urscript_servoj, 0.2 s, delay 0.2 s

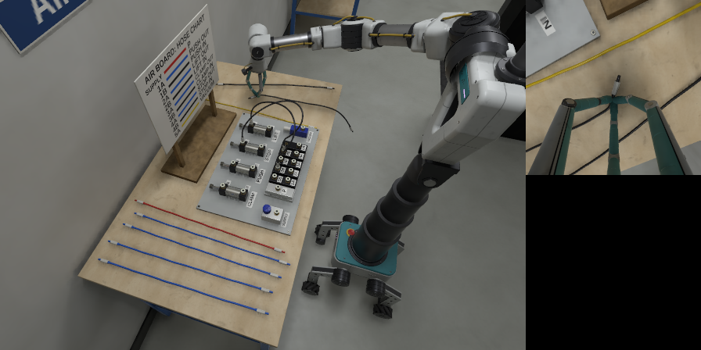R joints 62 34 -68 54 67 -80 74, 695 -386 880, 3 -1 -100, 55 -83 2, 0, tips 0 -9 200, 4 3 200, -2 3 200. Torso joints 498. Base. Camera 327 669 1841, 18 -53 -83, -95 -30 -1
servoj([1.0789, 0.5941, -1.1791, 0.9508, 1.1618, -1.3924, 1.2936])
rq_move(255)
set_thumb([0.000, -0.009, 0.200])
set_index([0.004, 0.003, 0.200])
set_middle([-0.002, 0.003, 0.200])
set_torso([0.498])
set_base([0.000, 0.000, 0.0000])

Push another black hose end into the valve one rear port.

servoj([1.0588, 0.5923, -1.1801, 0.9534, 1.1403, -1.3519, 1.3030])
rq_move(183)
set_thumb([0.000, 0.021, 0.186])
set_index([-0.031, -0.018, 0.179])
set_middle([0.031, -0.018, 0.179])
set_base([0.000, 0.000, 0.0001])
